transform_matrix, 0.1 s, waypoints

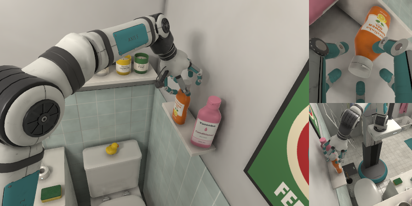R 425 -545 179, 3 -57 -82, 96 -21 18, 74, tips 0 -45 147, 43 -14 147, 26 36 147, -26 36 147, -43 -14 147. Camera -148 -189 584, 73 -31 -61, -32 -94 10
matrix: 0.278 0.960 0.028 0.425 0.794 -0.213 -0.569 -0.545 -0.541 0.180 -0.822 0.179; gripper: 0.074; thumb: 0.000 -0.045 0.147; index: 0.043 -0.014 0.147; middle: 0.026 0.036 0.147; ring: -0.026 0.036 0.147; little: -0.043 -0.014 0.147

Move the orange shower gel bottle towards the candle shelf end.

matrix: 0.271 0.962 0.033 0.425 0.796 -0.205 -0.569 -0.546 -0.541 0.181 -0.821 0.178; gripper: 0.061; thumb: 0.000 -0.038 0.147; index: 0.038 -0.012 0.147; middle: 0.022 0.031 0.147; ring: -0.022 0.031 0.147; little: -0.038 -0.012 0.147
